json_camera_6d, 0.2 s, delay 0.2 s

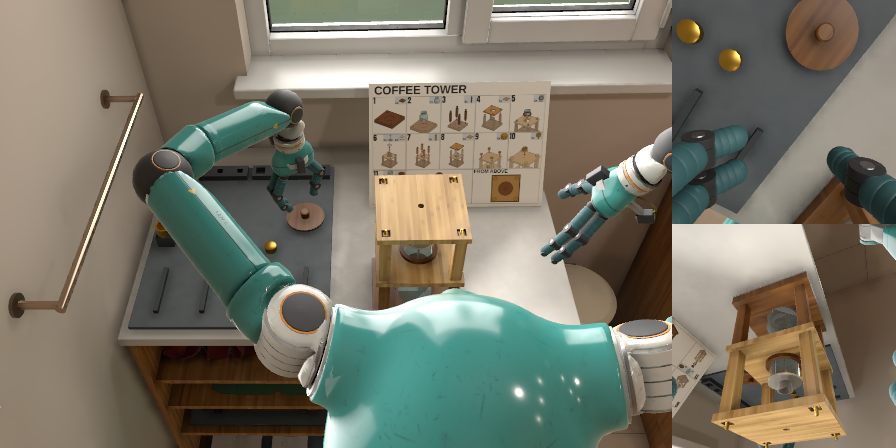R 385 -4 1124, -48 44 76, -35 70 -62, 126, tips 0 -75 146, 12 74 147, -12 74 147. L -79 -58 1393, 8 67 74, 85 -43 30, 48, tips 0 35 146, 12 -30 147, -12 -30 147. Base. Camera 1971, -4 -68 -74
{"right": {"position": [0.385, -0.004, 1.124], "rotation": [0.805, 0.564, 0.185, -0.349, 0.701, -0.622], "gripper": 0.126, "thumb": [0.000, -0.075, 0.146], "index": [0.012, 0.074, 0.147], "middle": [-0.012, 0.074, 0.147]}, "left": {"position": [-0.079, -0.058, 1.393], "rotation": [-0.522, -0.607, 0.599, 0.849, -0.434, 0.300], "gripper": 0.048, "thumb": [0.000, 0.035, 0.146], "index": [0.012, -0.030, 0.147], "middle": [-0.012, -0.030, 0.147]}, "base": [0.000, 0.000, 0.000]}

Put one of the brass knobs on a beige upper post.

{"right": {"position": [0.385, -0.004, 1.124], "rotation": [0.805, 0.564, 0.184, -0.349, 0.701, -0.622], "gripper": 0.126, "thumb": [0.000, -0.075, 0.146], "index": [0.012, 0.074, 0.147], "middle": [-0.012, 0.074, 0.147]}, "left": {"position": [-0.143, -0.017, 1.456], "rotation": [-0.637, -0.543, 0.548, 0.769, -0.505, 0.393], "gripper": 0.043, "thumb": [0.000, 0.030, 0.146], "index": [0.012, -0.029, 0.147], "middle": [-0.012, -0.029, 0.147]}, "base": [0.000, 0.000, 0.000]}
